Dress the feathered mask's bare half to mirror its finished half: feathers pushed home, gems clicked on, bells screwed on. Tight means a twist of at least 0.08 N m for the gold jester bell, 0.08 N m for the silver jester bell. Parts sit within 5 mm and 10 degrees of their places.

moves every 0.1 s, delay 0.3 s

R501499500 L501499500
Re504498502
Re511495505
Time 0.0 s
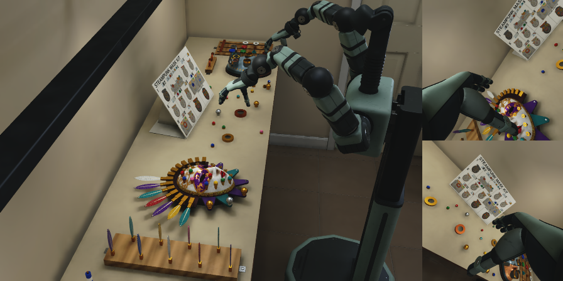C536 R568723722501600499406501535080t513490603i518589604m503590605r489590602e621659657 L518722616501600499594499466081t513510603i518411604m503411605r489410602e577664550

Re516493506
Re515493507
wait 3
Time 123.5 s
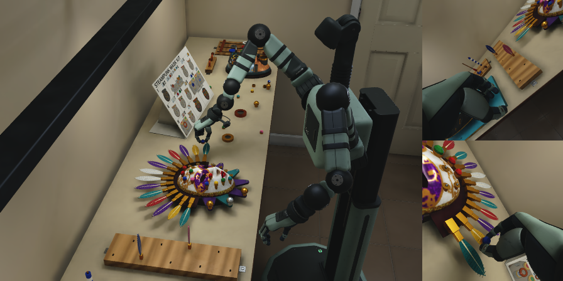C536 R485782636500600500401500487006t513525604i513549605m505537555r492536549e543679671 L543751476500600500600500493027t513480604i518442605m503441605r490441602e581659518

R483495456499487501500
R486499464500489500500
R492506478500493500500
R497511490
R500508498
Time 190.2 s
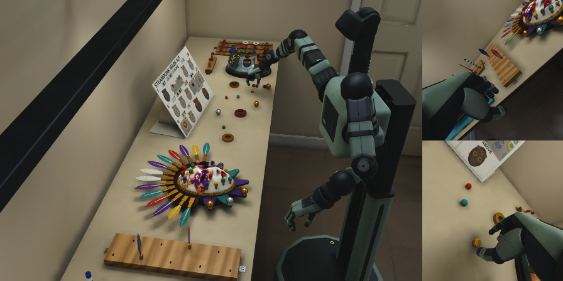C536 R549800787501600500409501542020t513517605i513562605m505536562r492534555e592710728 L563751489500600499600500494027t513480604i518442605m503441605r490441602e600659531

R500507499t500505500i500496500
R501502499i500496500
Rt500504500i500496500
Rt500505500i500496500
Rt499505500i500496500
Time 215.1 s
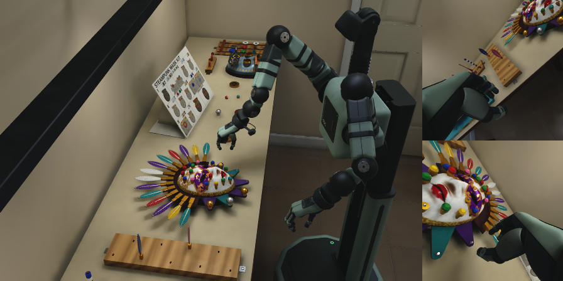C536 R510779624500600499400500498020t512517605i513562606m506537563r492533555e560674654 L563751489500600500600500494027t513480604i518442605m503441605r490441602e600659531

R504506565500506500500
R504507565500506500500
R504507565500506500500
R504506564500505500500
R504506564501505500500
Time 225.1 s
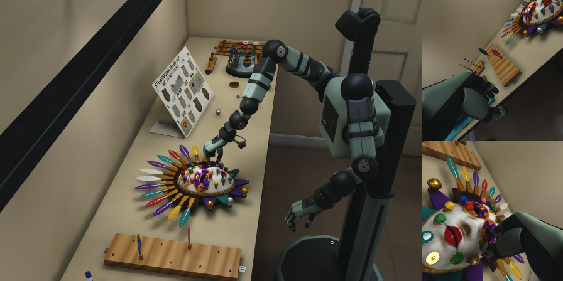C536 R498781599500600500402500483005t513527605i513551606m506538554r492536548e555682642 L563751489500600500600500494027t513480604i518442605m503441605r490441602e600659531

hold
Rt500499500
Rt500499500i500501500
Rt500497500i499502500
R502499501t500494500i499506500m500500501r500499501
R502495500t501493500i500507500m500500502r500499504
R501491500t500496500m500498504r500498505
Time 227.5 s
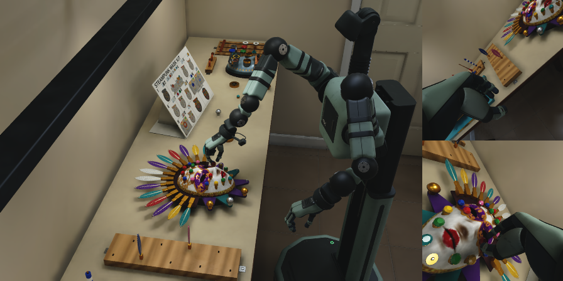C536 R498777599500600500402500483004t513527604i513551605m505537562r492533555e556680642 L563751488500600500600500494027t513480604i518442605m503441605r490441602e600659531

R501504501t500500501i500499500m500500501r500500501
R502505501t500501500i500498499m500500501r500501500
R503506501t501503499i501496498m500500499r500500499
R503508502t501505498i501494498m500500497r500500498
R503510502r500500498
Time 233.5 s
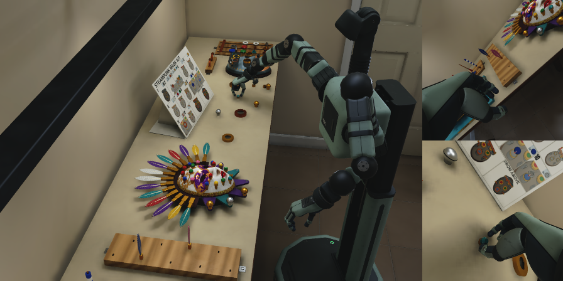C536 R529807772501600500401501517010t513523605i513555606m505537562r492534555e588715728 L563751489500600499600500494027t513480604i518442605m503441605r490441602e600659531

Rt500506498i501494498m500500499r500500499
Rt501507497i501493497m500500497r500500497
R501499499t501508498i501492498
Rm500500497
R501497499i501493498m500500497r500500498
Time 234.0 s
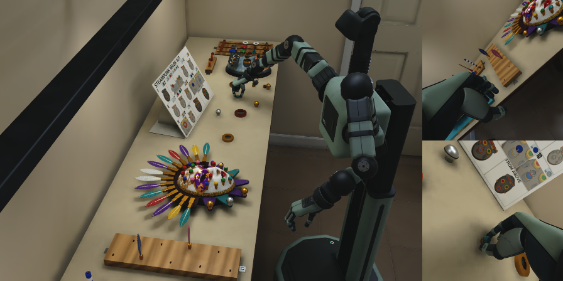C536 R529808773501600501401500517005t513526605i513552605m505537562r492534555e589716728 L563751489500600499600500494027t513480604i518442605m503441605r490441602e600659531

R501494498r500500498
R500487495
R500481490500499501500m500500497r500500498
R498481475500498500500
R497486459500497500500e494467489
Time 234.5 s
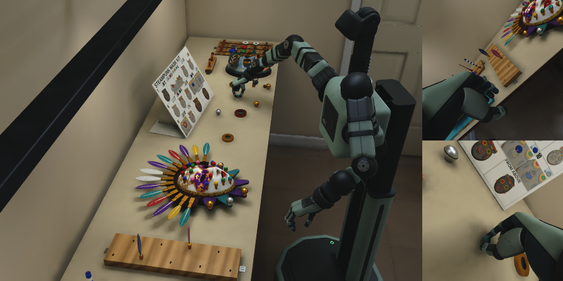C536 R529807772501600500401501517005t513526604i513551605m505537558r492534552e588715728 L563751489500600499600500494027t513480604i518442605m503441605r490441602e600659531

R496489447500496500500r500501499e494466486
R495490441500495500500
R495491438499495500500
R495492437499495500500r500501499
R495492437500495500500
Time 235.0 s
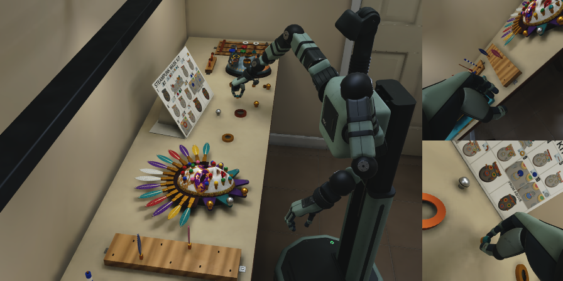C536 R527799756500600501401500513005t513526604i513551605m505537555r492534550e586700723 L563751489500600499600500494027t513480604i518442605m503441605r490441602e600659531

R494491437500494500500
R494491437499494500500e491483483
R495492437499495500500e491485483
R495492438500495500500e487486480
R495492438500495500500e484487476
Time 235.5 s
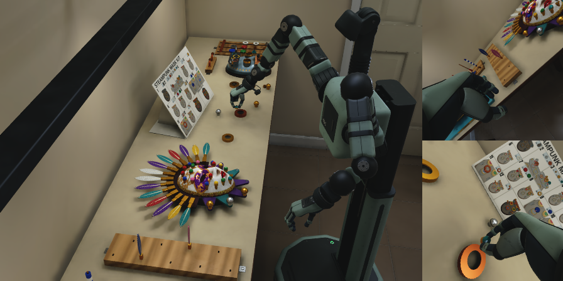C536 R525795723500600501400500503005t513526604i513551605m505537555r492536548e580686712 L563751489500600499600500494027t513480604i518442605m503441605r490441602e600659531

R494491438499495500500e482488473
R494491437499495500500e480489469
R494491437499495500500
R495492438500495500500
R495492438500495500500
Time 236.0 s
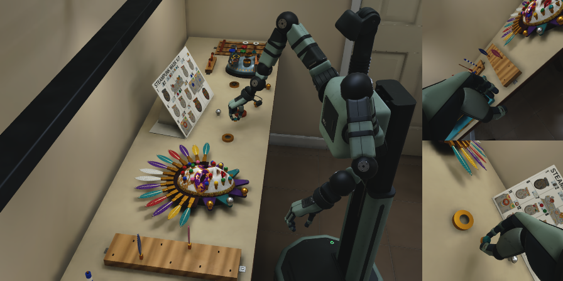C536 R522791690500600500400500493005t513526604i513551605m505537555r492536548e573678701 L563751489500600499600500494027t513480604i518442605m503441605r490441602e600659531

R495492437499494500500
R495491438499494500500
R495491439500495500500
R494491439500495500500
R495492438499495500500
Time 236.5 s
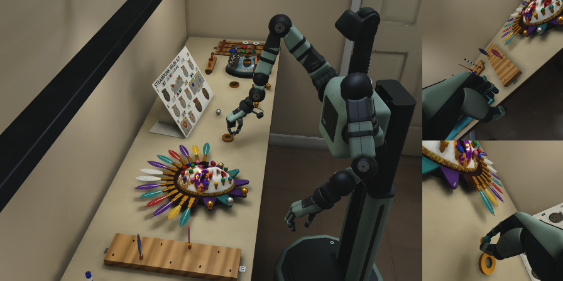C536 R520787657500600500401500484005t513526604i513551605m505537555r492536548e564673677 L563751489500600499600500494027t513480604i518442605m503441605r490441602e600659531

R494491438499495500500
R494491439500495500500
R495491440500495500500
R496492441499495500500e502508471
R496494447499496500500e496511482
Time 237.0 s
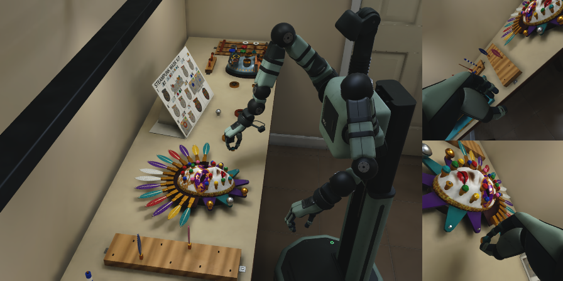C536 R517783623500600500403500474005t513526604i513551605m505537555r492536548e564670649 L563751488500600500600500494027t513480604i518442605m503441605r490441602e600659531

R496498457500496500500e491513489
R497505474e488515494
R499511489499499501500e488514496
R501509497e493509498
hold
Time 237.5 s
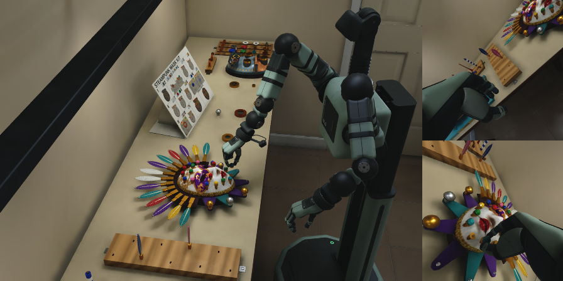C536 R515780594501600501406501466005t513526604i513551605m505537555r492536548e564674635 L563751488500600500600500494027t513480604i518442605m503441605r490441602e600659531

R501499501
hold
hold
R500501503
R501503505
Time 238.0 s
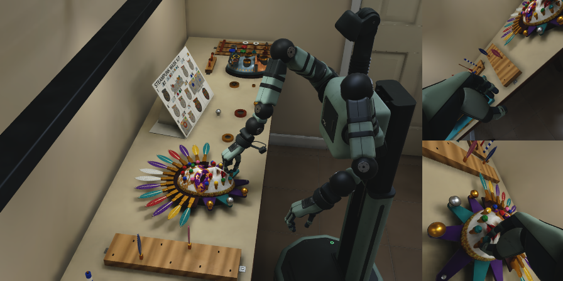C536 R515783590500600500406500466005t513526604i513551605m505537555r492536548e562678634 L563751489500600500600500494027t513480604i518442605m503441605r490441602e600659531

R501504504
R501505503
R501505502
R501505501501500500500
hold
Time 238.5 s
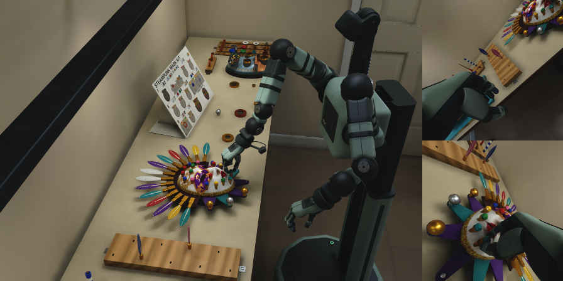C536 R514784591500600500406500466005t513526604i513551605m505537555r492536548e561679634 L563751489500600500600500494027t513480604i518442605m503441605r490441602e600659531

R501500501500500500500
hold
hold
R501500501500501500500t501504499i501497499
R501500501500502500500t499500500i500499500e496503503
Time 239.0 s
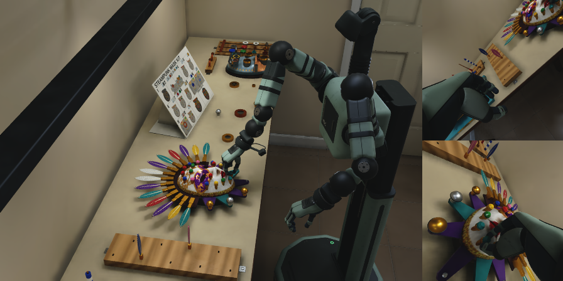C536 R515786591500600501406500466005t513526604i513551605m505537555r492536548e560680633 L563751488500600500600500494027t513480604i518442605m503441605r490441602e600659531

Rt500499500i500501500e495503504
Rt500499500
Rt500499500i499502500
R501499501t500499500e496503505
R501496501t500495500i499507500
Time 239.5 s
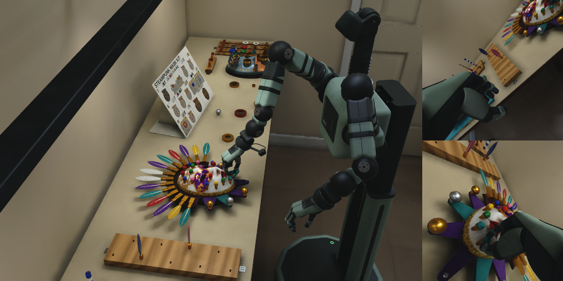C536 R515786591500600500406500467006t513525605i513551605m505537555r492536548e559681634 L563751488500600500600500494027t513480604i518442605m503441605r490441602e600659531

R501492501t500494500i500510500m500500504r500499503
R502490501500499500500t500495500r500498505
R502491501500498500500t500498500i500506500r500498505
R501495501i500501500m500500504r500499504
Ri500498500m500500504r500500503
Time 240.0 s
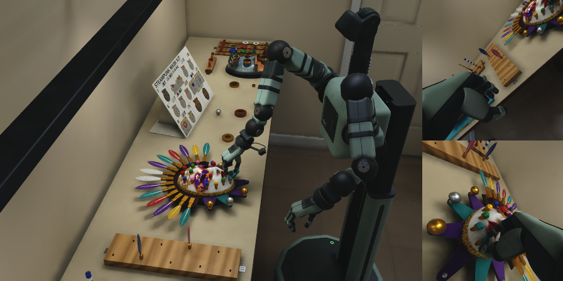C536 R515785591500600500406501467013t513521605i513556605m505537555r492535549e559680636 L563751489500600500600500494027t513480604i518442605m503441605r490441602e600659531

Ri500498500
R501499501
Rt500503500i500499500
R502499501499501501500t500506500i500496500
R501500501499502501500i500495500
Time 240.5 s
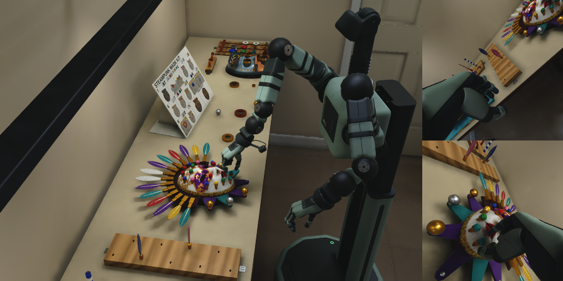C536 R515783591501600501406501466017t513519605i513560605m506537562r492534555e560679637 L563751489500600500600500494027t513480604i518442605m503441605r490441602e600659531

R501500501t500505500i500495500
Rt500505500i500495500
R501500501500499500500t500505500i500495500
R501500501500498500500t500505500i500495500
R501500501t500504500i501495500
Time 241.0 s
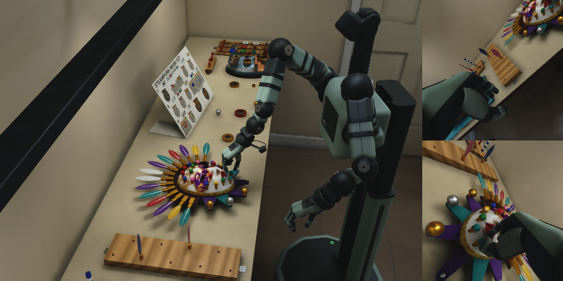C536 R515783591500600500406500467008t513525605i513555605m506537562r492534555e560679637 L563751489500600500600500494027t513480604i518442605m503441605r490441602e600659531

Rt500504499i501496499
R501501501t501511497i502490497m500500498r500500498
R501503501t500501500i500499500m499500500r499500500
R501504501t500504499i500496499m500500499r500500499
R502506502t499496501i499503501m500500501r500500501
